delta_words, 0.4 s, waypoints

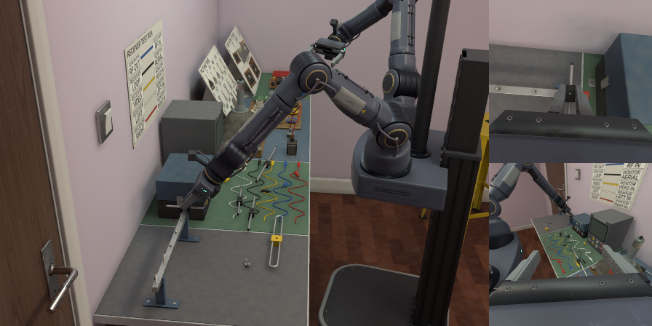R 291 600 2094, -53 28 -80, -84 -7 54, 110. L -171 849 1429, -64 76 7, 11 0 99, 17. Base. Camera 958, 0 45 89, 100 -1 0

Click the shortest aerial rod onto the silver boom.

R down 1 L right 0 tipaway 0 open 13 B500500500
